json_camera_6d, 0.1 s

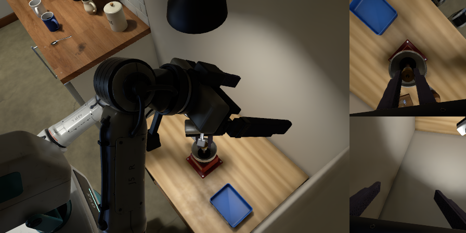R 147 -27 458, 80 5 60, -44 -63 64, 128. L 116 110 988, 11 51 85, -99 5 9, 29. Base. Camera 1092, -10 -51 -85
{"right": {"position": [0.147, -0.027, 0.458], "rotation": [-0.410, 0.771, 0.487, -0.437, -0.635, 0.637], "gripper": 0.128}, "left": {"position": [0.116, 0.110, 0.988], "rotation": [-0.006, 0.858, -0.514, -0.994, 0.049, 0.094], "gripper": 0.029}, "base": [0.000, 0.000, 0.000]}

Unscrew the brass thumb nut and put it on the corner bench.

{"right": {"position": [0.147, -0.027, 0.458], "rotation": [-0.410, 0.771, 0.487, -0.437, -0.635, 0.637], "gripper": 0.128}, "left": {"position": [0.116, 0.111, 0.986], "rotation": [0.454, 0.739, -0.498, -0.885, 0.440, -0.153], "gripper": 0.000}, "base": [0.000, 0.000, 0.000]}
